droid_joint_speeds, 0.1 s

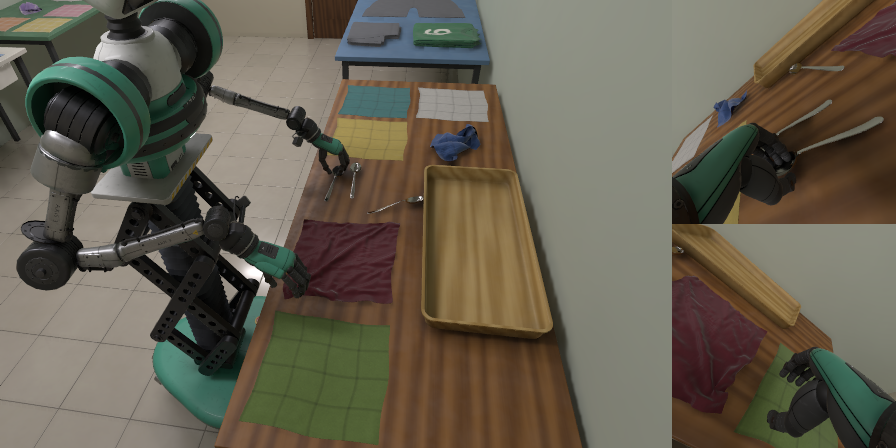R joints -29 23 -7 135 0 -61 24, 334 -203 901, 9 1 -100, 100 0 9, 50, tips 15 14 124, 21 79 125, 4 79 125, -13 80 122, -28 81 110. L joints -32 37 9 105 32 -35 8, 343 396 797, 6 1 -100, -100 -4 -6, 19, tips 16 -32 123, 21 -64 125, 4 -67 125, -12 -68 121, -28 -69 109. Torso joints 380. Base. Camera 575 -858 1680, -14 74 -66, 99 15 -3

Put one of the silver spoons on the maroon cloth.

[0.00, 0.00, 0.00, 0.00, 0.00, 0.00, 0.00, 0.48, 0.000, 0.000, 0.000, 0.000, 0.000, 0.000, 0.000, 0.000, 0.000, 0.000, 0.000, 0.000, 0.000, 0.000, 0.000, -0.01, -0.03, 0.00, -0.01, -0.01, 0.09, -0.01, 0.83, 0.000, 0.000, 0.000, 0.000, 0.000, 0.000, 0.000, 0.000, 0.000, 0.000, 0.000, 0.000, 0.000, 0.000, 0.000, 0.000, 0.000, 0.000, 0.00]
